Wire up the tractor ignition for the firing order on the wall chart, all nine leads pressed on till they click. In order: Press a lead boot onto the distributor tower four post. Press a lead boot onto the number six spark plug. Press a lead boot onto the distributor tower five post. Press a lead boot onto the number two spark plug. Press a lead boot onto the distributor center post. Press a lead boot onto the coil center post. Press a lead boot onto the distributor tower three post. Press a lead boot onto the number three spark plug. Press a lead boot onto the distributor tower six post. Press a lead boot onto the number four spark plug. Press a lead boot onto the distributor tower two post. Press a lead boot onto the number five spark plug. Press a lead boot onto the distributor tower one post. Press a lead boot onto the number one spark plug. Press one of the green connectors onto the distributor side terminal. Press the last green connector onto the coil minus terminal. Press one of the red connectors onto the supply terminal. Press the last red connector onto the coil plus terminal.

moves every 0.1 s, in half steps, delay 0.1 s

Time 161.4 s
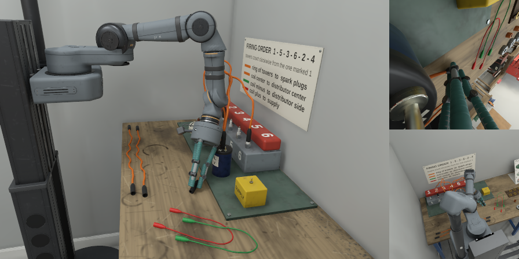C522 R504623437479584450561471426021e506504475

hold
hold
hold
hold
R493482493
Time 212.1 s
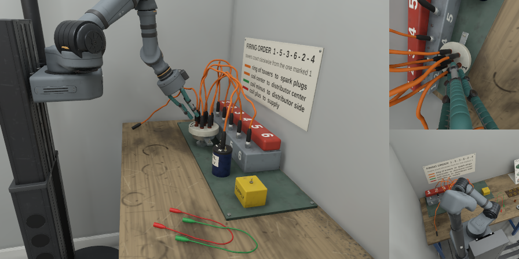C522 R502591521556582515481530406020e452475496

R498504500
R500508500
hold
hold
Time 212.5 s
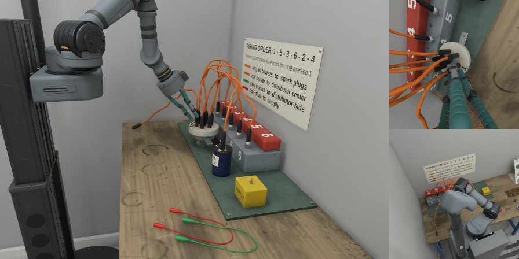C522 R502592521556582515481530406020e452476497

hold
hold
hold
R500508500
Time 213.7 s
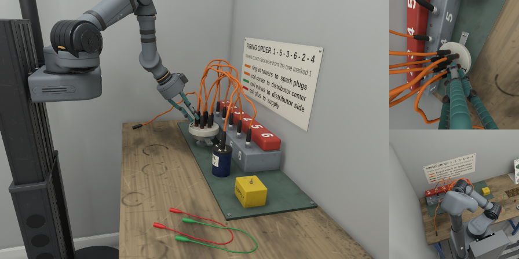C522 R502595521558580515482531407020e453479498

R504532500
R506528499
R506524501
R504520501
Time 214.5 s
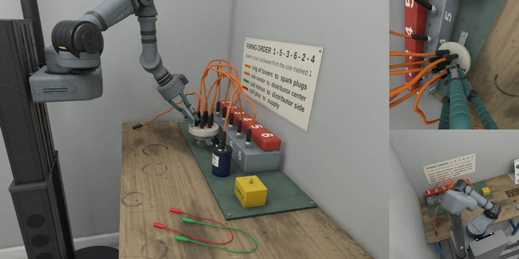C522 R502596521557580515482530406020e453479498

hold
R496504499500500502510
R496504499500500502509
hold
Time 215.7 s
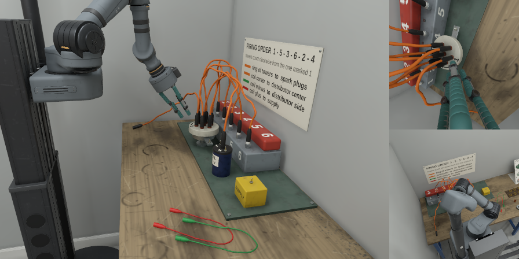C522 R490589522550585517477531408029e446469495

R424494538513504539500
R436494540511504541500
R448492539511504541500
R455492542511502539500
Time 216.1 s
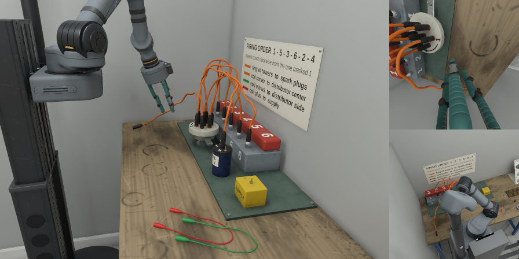C522 R473586529527593523465532412043e444463492

R457492542511502539500
R459492543511502539500
R461490545507502541500
R460490549503502542500
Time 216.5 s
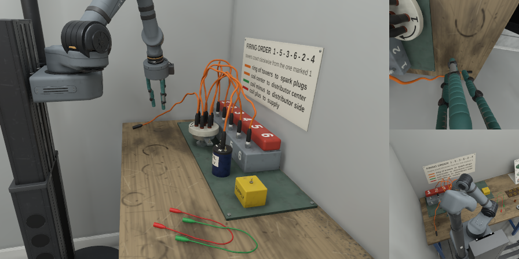C522 R464585536504596528457527414043e449462491

R456494556499504540500
R453496558494504537500
R456500554492504529500
R463504543491504521500
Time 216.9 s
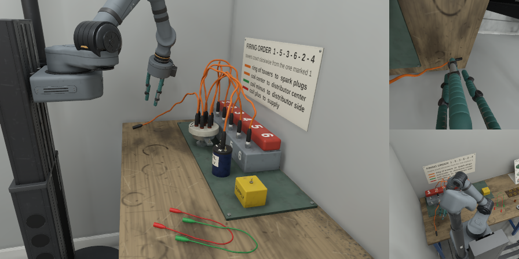C522 R454583548474592529448511416043e457465500

R479504525494502513500
hold
hold
hold
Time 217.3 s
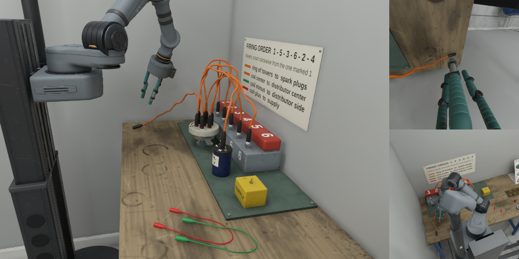C522 R449584554464590524446501416043e460467508

R498480502500500500500
R497464510498500502500
R486470536495496509500
R477492559490492517500
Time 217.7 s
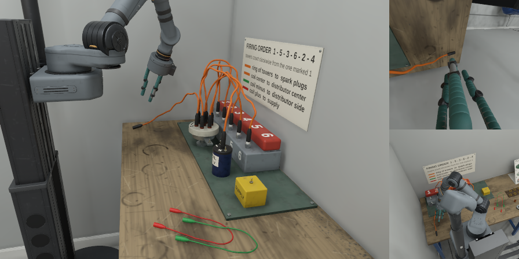C522 R449580555464590524446501416043e459465507

R476526567485486522500
R483556559483484524500
R491572537485480524500
R495578521487478522500
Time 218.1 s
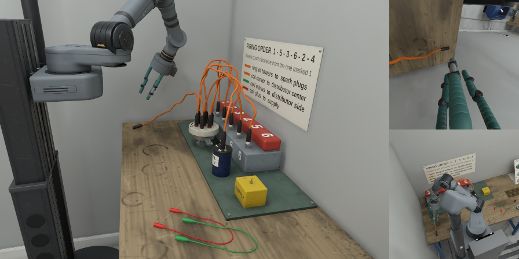C522 R444584567449586511455484412043e464475526

R495582511488480518500
R495586507492484513500
R492578503495490507500
R490562501498494502500
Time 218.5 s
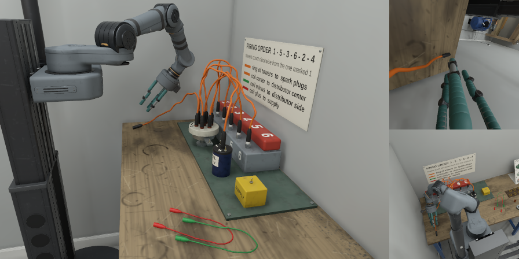C522 R443601570437577494472470409043e471498542

R492544499
R494530499
hold
R500504500
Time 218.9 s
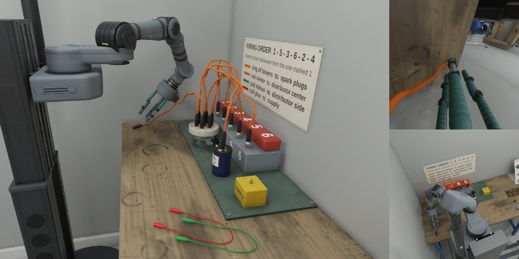C522 R441612570436576491475468409043e471508546

hold
R500500500
hold
hold
R486510498498500502490
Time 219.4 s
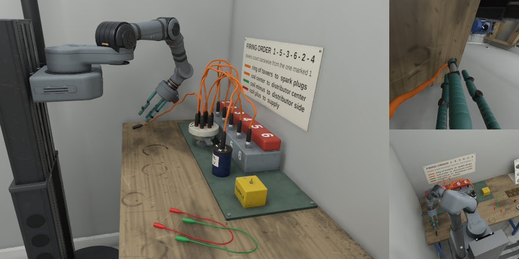C522 R441612570436577492475469408043e471508546

R471522497499500504500
R463530496499500506500
R465530496499500506500
R469532496499500506500
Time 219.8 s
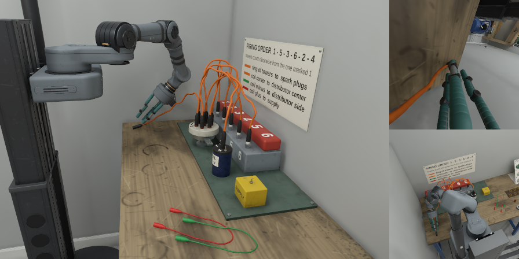C522 R436616570434575491476467409033e470512548

R473532497499500504500
R479528496
R486520498
R494510499
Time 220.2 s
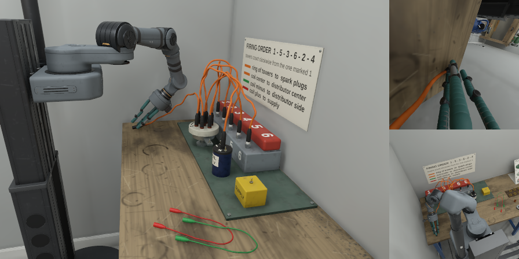C522 R430623569432572490477465409033e468519550

R498504500
hold
R500500500500500500477
hold
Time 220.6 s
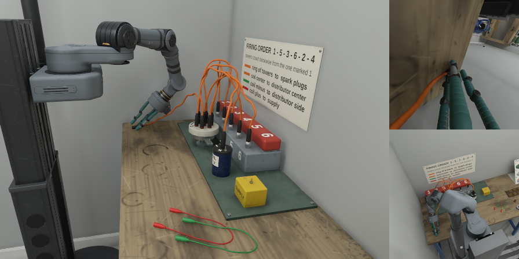C522 R429624569432573490477465409033e467520550

hold
hold
hold
hold
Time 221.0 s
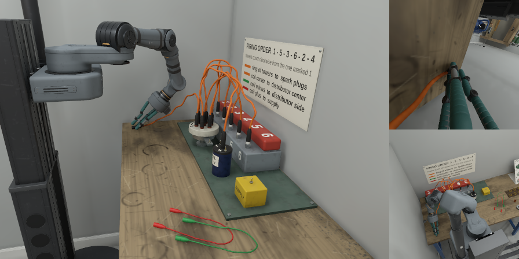C522 R429624569432573490477465409021e467520550

hold
hold
R500478500
R504454501
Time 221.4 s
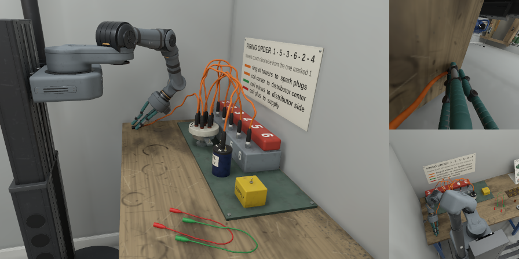C522 R429624569432573490477465409021e467520550

R525436503501500494500
R547426504501500488500
R567424508502498482500
R578430509501498478500
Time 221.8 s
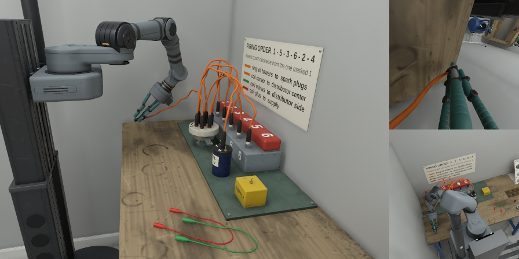C522 R435612570436576491474468409021e468506547

R584436512501500474500e503436471
R586442514502500469500
R586450514504500465500
R582458512504500463500
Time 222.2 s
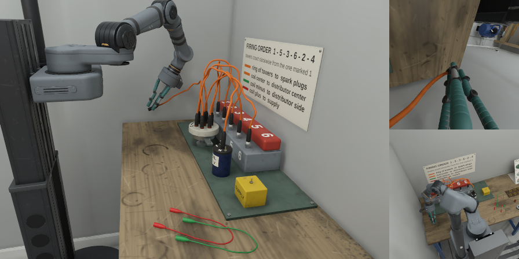C522 R450599572449586492470474408021e469491541

R574466513503500461500
R572470513503500461500
R572470513503500461500
R574470511504500463500
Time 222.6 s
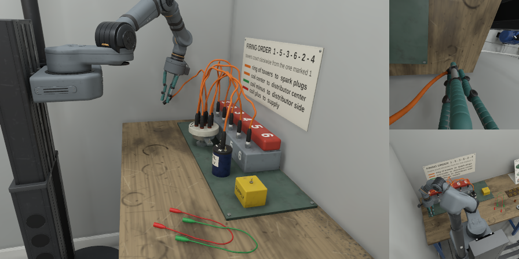C522 R467590574474596496464486408021e465480537

R576472513506500463500
R580472512505500461500
R586470514505502461500
R593470517506502463500
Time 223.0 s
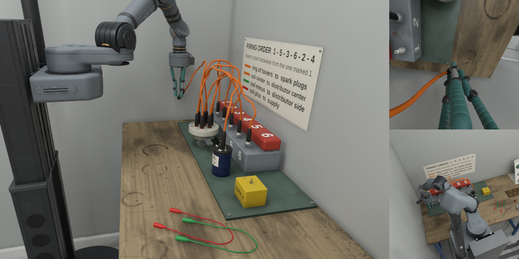C522 R485583578505600500462502408021e462474534

R601472518506500465500
R605476519504500465500
R603488518504502469500
R595502517503502473500
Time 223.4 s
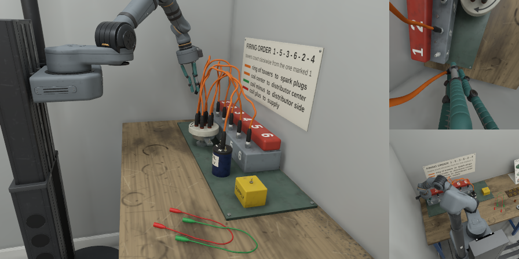C522 R506577581530595504463515408021e463474534

R574522513504502479500
R550538510502500486500
R525540505
R508534501
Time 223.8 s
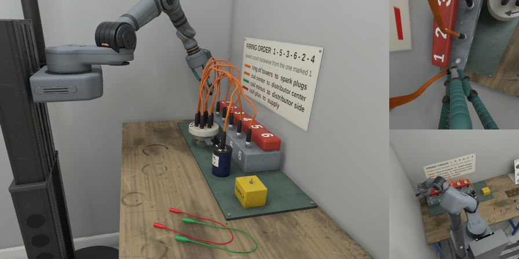C522 R522580584543590505465522409021e467481537

R500520498
hold
hold
R498508498501500492500
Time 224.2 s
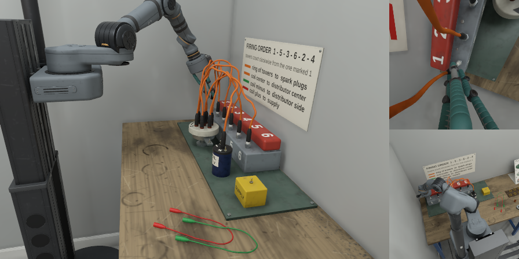C522 R523585585544589506465523409021e468484538

R498516498502500486500
R496522500
R498522500
R502516500500500500500
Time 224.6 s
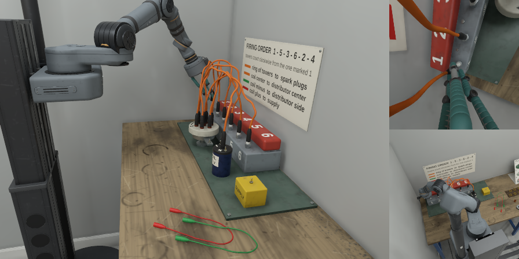C522 R523587584550586507467526409021e466487538

R502512498
R502514498
hold
R502518498
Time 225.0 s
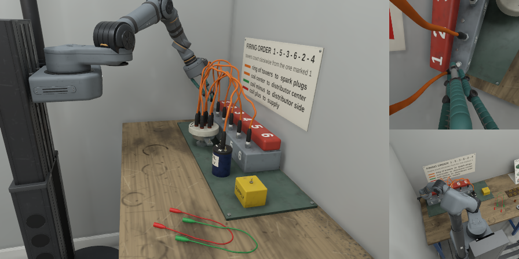C522 R523588585551586507467527410021e466488538

R502522498
hold
hold
hold
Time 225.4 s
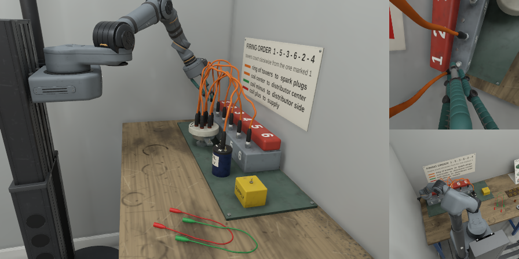C522 R522588585552585507467528410020e465489538

R503512496
R503504496
R503496496
R501490496
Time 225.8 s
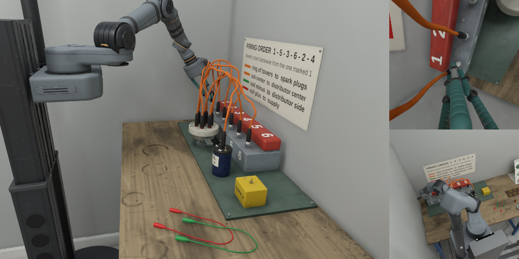C522 R523588585550586507467527409020e466488538

R500490500
hold
hold
hold
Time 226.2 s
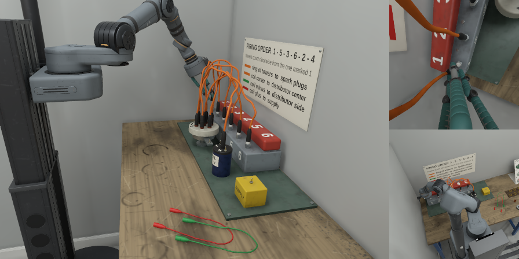C522 R523587584550586507467526409020e466487538

hold
hold
hold
hold
R500500500
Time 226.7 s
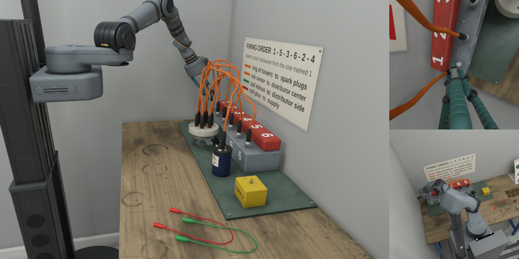C522 R523587584550586507467526409020e466487538

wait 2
R500498502
R500500504
R500506502
R500512500
R500512500
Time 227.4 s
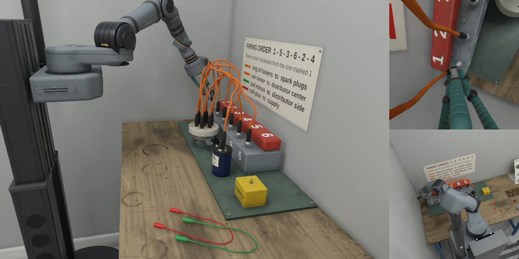C522 R523587585550586507467526409020e466487538

R500512500
R500516500
R500518500
hold
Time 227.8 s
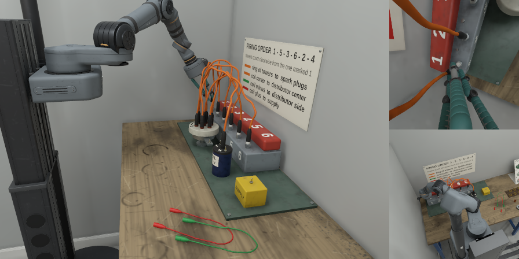C522 R523588585551586507467527410020e466489539

hold
R500510500
R500500500
R500494500
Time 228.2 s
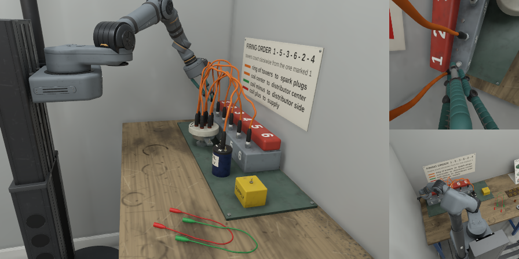C522 R523588585551586507467527410020e466488538

R500486500
hold
hold
hold
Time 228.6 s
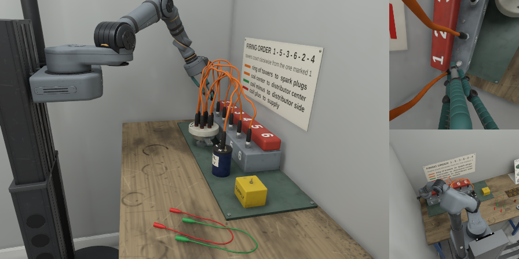C522 R523586585550586507467526409020e466487538

hold
hold
R502498502
hold
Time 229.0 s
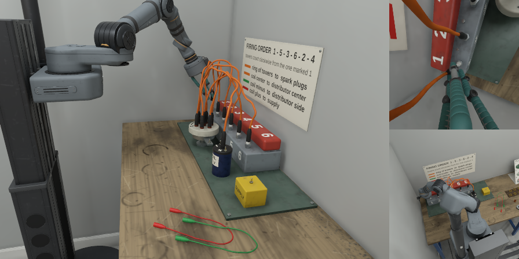C522 R523587585550586507467526409020e466487538

R502504502
R502510502
R500512500
R500514500
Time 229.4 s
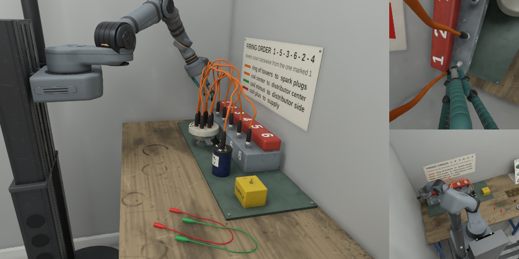C522 R523588585550586507467526409020e466487539

R500514500
R500516500500500500500
hold
hold
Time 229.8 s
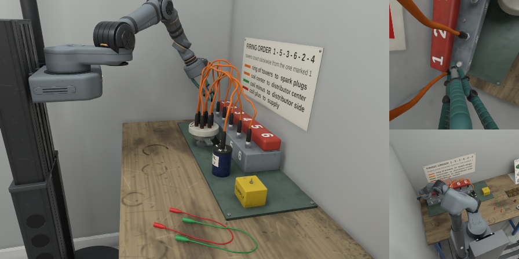C522 R523588585552585507467527410020e466489539

R500508500
R500500500
R500492500
R500486500
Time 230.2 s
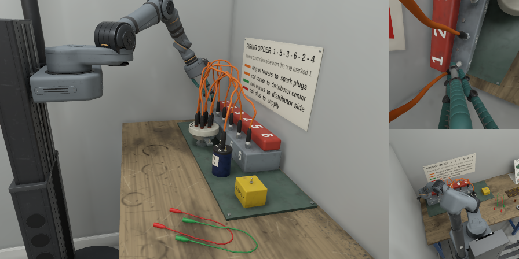C522 R523588585550586507467526409020e466488539

R500488500
hold
hold
R500500500
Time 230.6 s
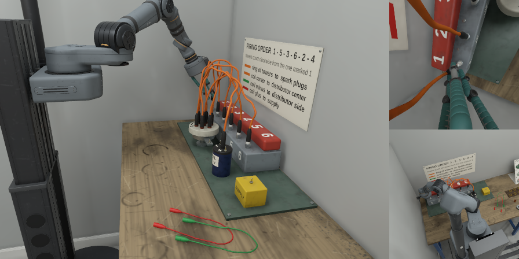C522 R523586585550586507467526409020e466487538

hold
hold
hold
R500500496
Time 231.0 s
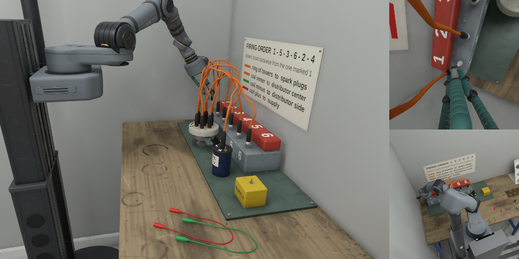C522 R523586585550586507467526409020e466487538

R497502494
R497506494
R500510498
R500514500
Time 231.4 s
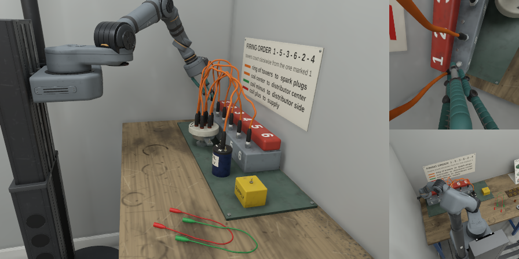C522 R523587584550586507467526410020e465487538

R500514502
R500514500
R500518500
hold
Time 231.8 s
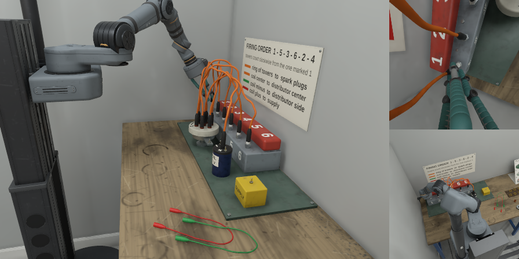C522 R523588584551586507467527410020e466488538

hold
hold
R500510500
R500502500
